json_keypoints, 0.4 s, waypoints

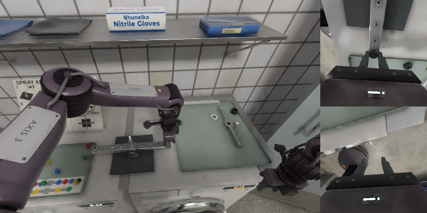R 369 -369 80, 0 0 -100, 4 -100 0, 46. L 525 19 86, 0 -1 -100, 98 18 0, 25. Base. Camera 144 11 677, 72 8 -69, 11 -99 0
{"right": {"points": [368.6, -369.3, 200.0, 367.6, -336.6, 80.0, 370.5, -402.1, 80.1]}, "left": {"points": [525.6, 19.8, 206.1, 547.6, 22.7, 86.0, 502.9, 14.4, 86.2]}, "base": [0.0, 0.0, 0.000]}

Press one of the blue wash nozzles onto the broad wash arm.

{"right": {"points": [368.7, -369.3, 199.9, 367.6, -336.6, 79.8, 370.5, -402.1, 79.9]}, "left": {"points": [525.6, 20.3, 207.4, 553.5, 24.9, 87.2, 496.6, 14.3, 87.5]}, "base": [-0.1, 0.0, 0.000]}
